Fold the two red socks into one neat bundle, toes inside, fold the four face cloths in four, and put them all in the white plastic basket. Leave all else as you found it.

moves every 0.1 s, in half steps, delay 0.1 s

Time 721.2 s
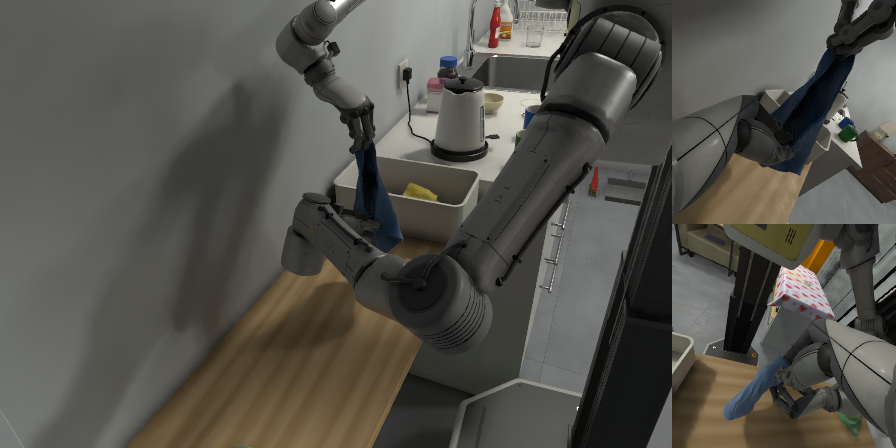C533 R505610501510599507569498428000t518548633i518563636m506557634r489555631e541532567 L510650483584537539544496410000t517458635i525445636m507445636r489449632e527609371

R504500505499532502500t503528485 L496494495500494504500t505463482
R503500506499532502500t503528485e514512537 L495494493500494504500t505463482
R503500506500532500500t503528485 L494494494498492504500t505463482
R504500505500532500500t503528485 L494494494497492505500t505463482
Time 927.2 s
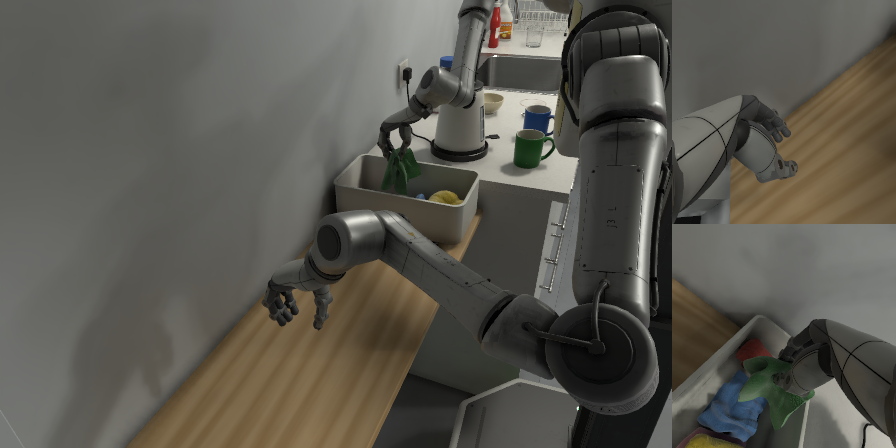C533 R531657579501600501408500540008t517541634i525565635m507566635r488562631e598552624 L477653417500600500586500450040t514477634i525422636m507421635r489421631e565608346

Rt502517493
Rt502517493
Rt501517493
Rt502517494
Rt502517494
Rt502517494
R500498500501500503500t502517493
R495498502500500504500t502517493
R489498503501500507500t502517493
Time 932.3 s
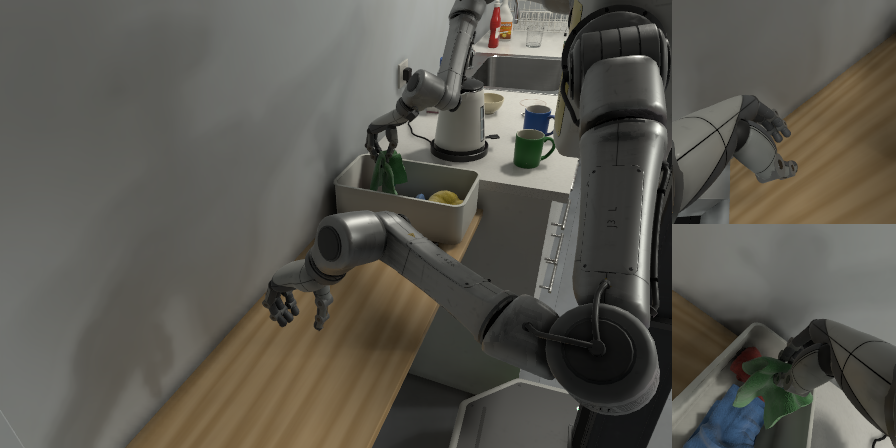C533 R524658580504600498408504540007t517540634i525563635m506564635r488560631e593551622 L477653417500600500586500450040t514477634i525422636m507421635r489421631e565608346

R533498491490498476500t502519493i498490497
R533500491490500476500t502519493e496482498
R535502490490500476500t502519493e500488500
R535506490492498477500t502520493i499490496m500495498
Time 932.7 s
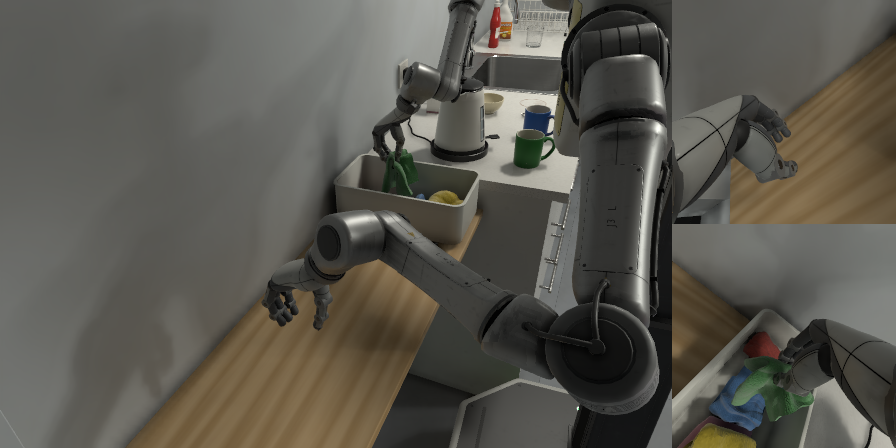C533 R531659578520598491410522538007t517540634i524562635m506564635r488560631e593547622 L477653417500600500586500450040t514477634i525422636m507421635r489421631e565608346

R533508491492498477500t502520492
R529508489492498477500t502520492r500499500e487490495
R528510490491500479500t502520492e491502495
R525512491493500480500t502520493e487500495
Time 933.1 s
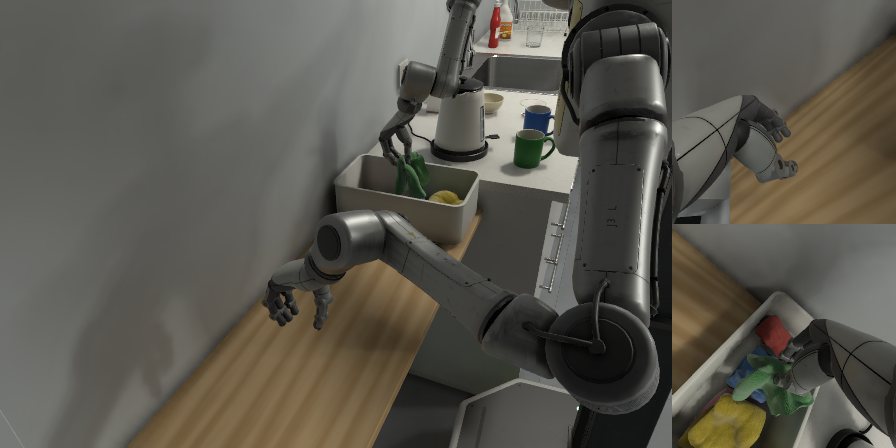C533 R538661576535592485415538535006t517540634i524562635m506563634r488559631e591545621 L476653417500600500586500450040t514477634i525422636m507421635r489421631e565608346

R523518492494500483500t502520493i499490497e480500491
R517518494494498485500t502520493
R514520496497500489500t502520492
R508510498497500494500t502521492i498489496r501498500
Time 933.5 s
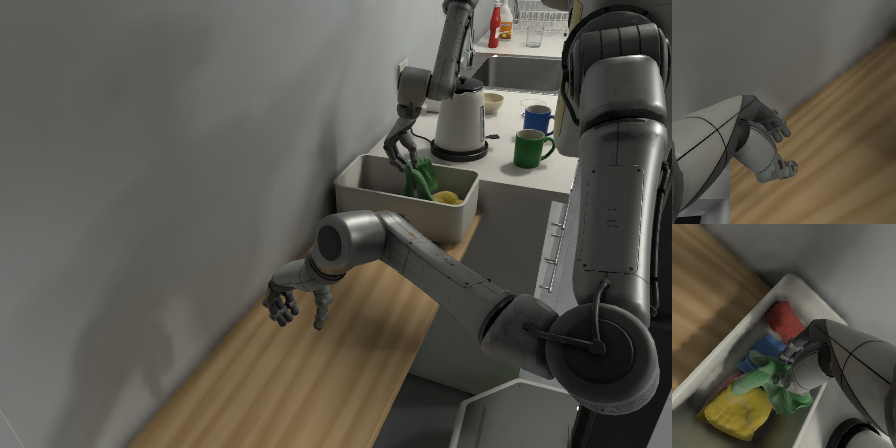C533 R542664574545588482419548534006t517540634i525562635m506563634r488559631e588546619 L477653417500600500586500450040t514477634i525422636m507421635r489421631e565608346

Rt502521492
Rt502521492
Rt502521492
R502500501t502521492
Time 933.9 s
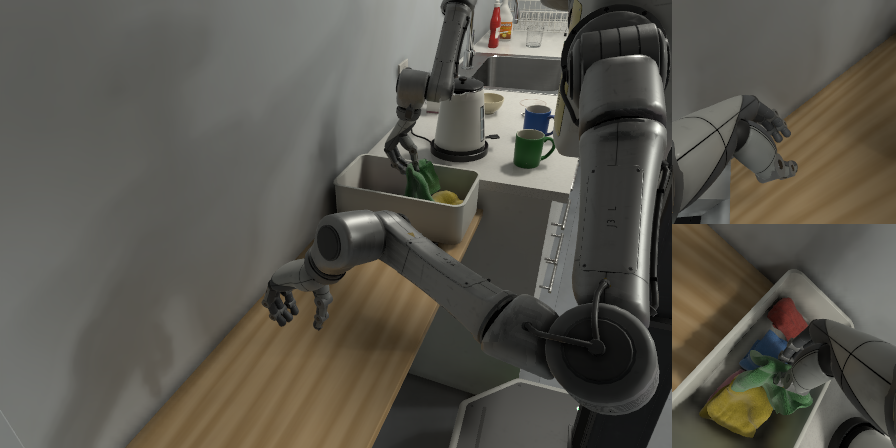C533 R542665574546587481420550533006t517540635i524562635m506563634r489558632e587546619 L477653417500600500586500450040t514477634i525422636m507421635r489421631e565608346

Rt502521492
Rt502521492
Rt502521492
R503498499501500498500t502521492
R504502500t502521492
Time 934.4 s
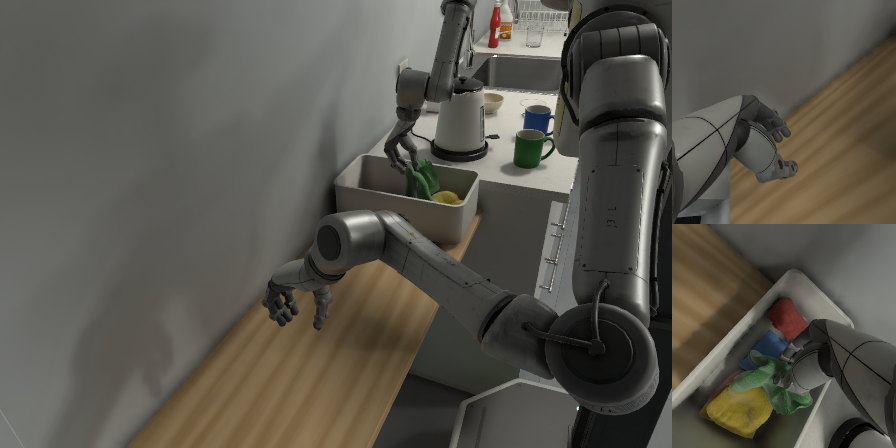C533 R542665574546587481420550533006t517540635i524562635m506563634r489558632e587546619 L477653417500600500586500450040t514477634i525422636m507421635r489421631e565608346

R506504501t502521492
R508508502499500497500t502521492
R508512502t502521492
R508516502499500497500t502521492
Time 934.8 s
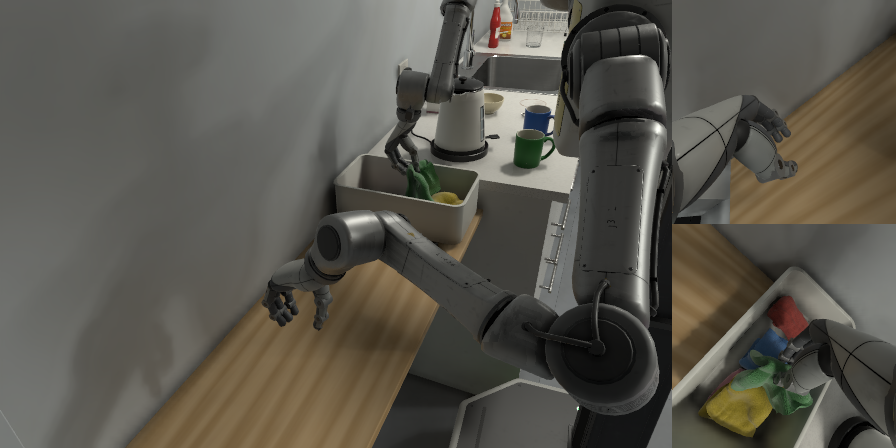C533 R543667574547586481421551533006t517540635i524562635m506563634r489558632e586547619 L477653417500600500586500450040t514477634i525422636m507421635r489421631e565608346

R508516502499500497500t502521492
R505516503499500497500t502521492
R505516503499500497500t502521492
R504516502t502521492
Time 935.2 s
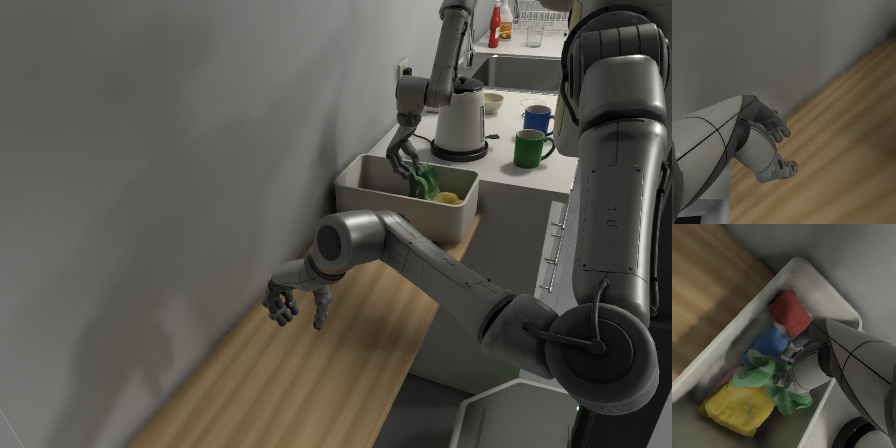C533 R544670575549585480422553533006t517540635i524562635m506563634r489558632e585550619 L477653417500600500586500450040t514477634i525422636m507421635r489421631e565608346

R502518501499500497500t502521492
R499518502t502521492
R498518504498500499500t502521492
R498514504t502521492m500495499e498522499
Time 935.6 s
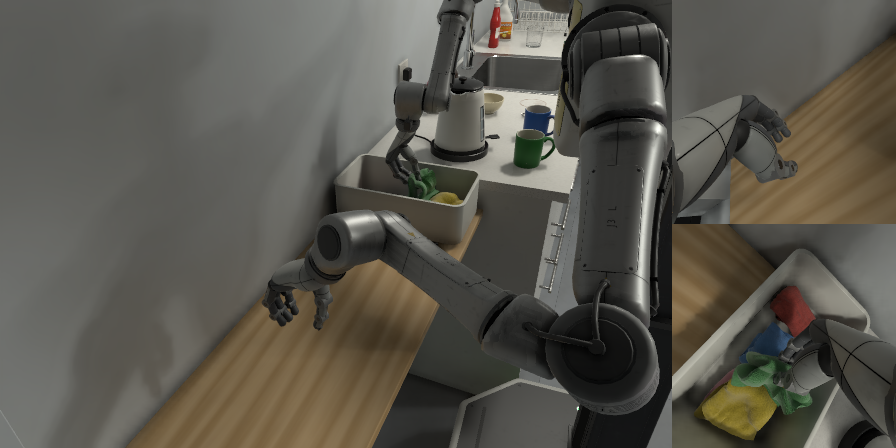C533 R544674575550584480423554532006t517540635i524562635m506563634r489558632e584553618 L477653417500600500586500450040t514477634i525422636m507421635r489421631e565608346

R496512503t502521492e504522500
R493510505t502521492e498518499
R490510506500500500500t502521492
R490514506t502521492
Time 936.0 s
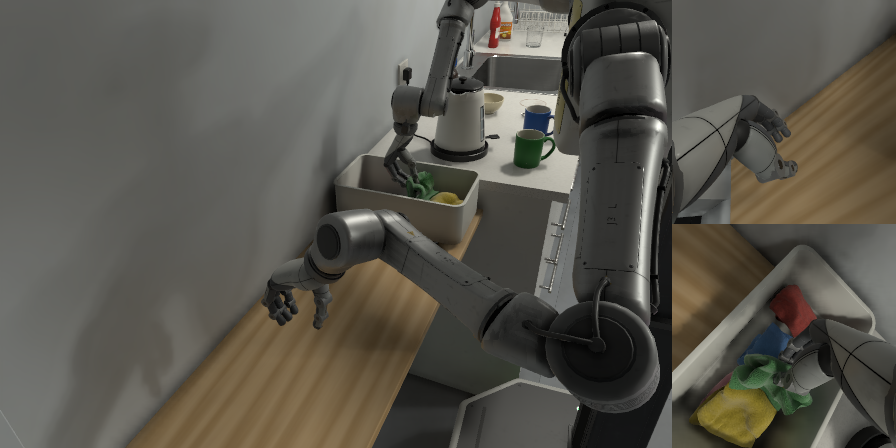C533 R542677576550584479423554532006t517540635i524562635m506562635r489558632e584556618 L477653417500600500586500450040t514477634i525422636m507421635r489421631e565609346

R484506505t502521492
R488510505t502521492
R489508508t502521492
R489508508t502521492
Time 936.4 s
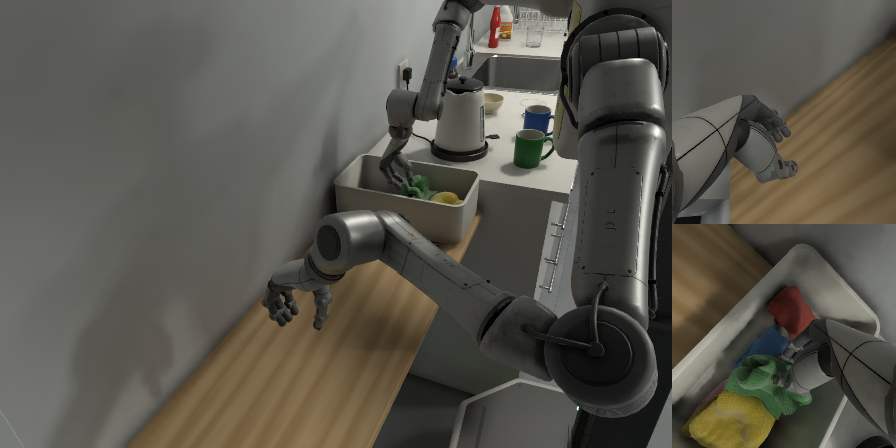C533 R539679577551584479423555532006t517540635i524562635m506562635r489558632e582558616 L477653417500600500586500450040t514477634i525422636m507421635r489421631e565609346

R490510506501500503500t502521492
R491510504t502521492
R491508504t502521492
R494504503t502521492
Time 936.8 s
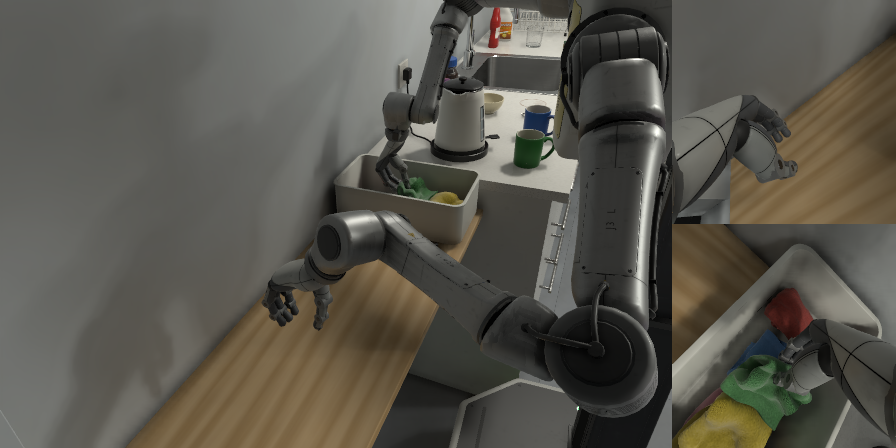C533 R536682578550584480422554532006t517540635i524562635m506562635r489558632e581559615 L477653417500600500586500450040t514477634i525422636m507421635r489421631e565609346

R496502503t502521492
Rt502521492
R502500501502500501500t502521492
Rt502521492
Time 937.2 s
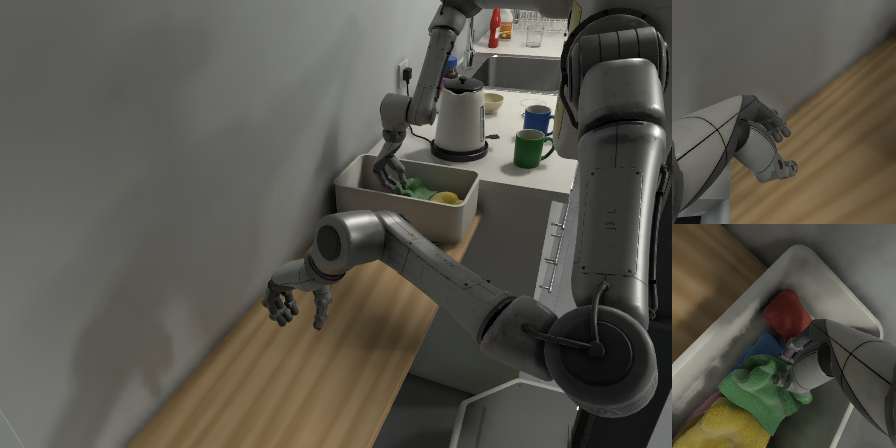C533 R535682578550584480422554532006t517540635i524562635m506562635r489558632e580560615 L477653417500600500586500450040t514477634i525422636m507421635r489421631e565609346

Rt502521492
Rt502521492
Rt502521492
R500500500t502521492
R499502502499500502500t502521492
R496504503t502521492
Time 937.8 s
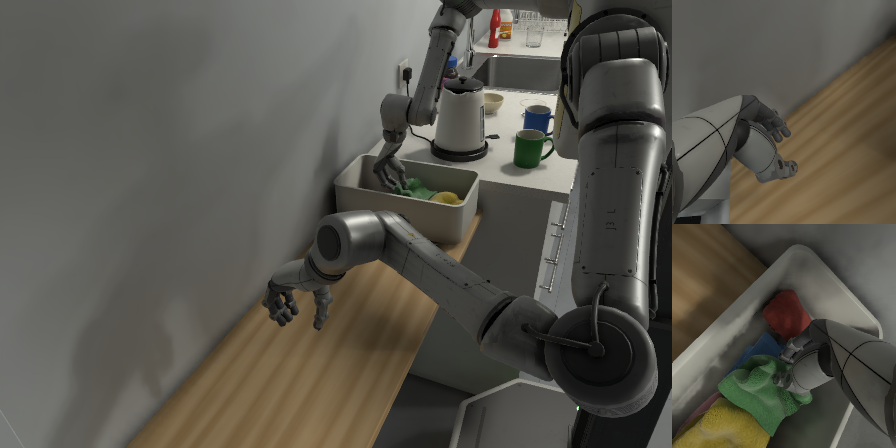C533 R535682579549585480422553533006t517540635i524562635m506562635r489558632e580560615 L477653417500600500586500450040t514477634i525422636m507421635r489421631e565609346

R494506503499498502500t502521492
R491506504501498503500t502521492
R491508504501498503500t502521492
R491508504500498504500t502521492
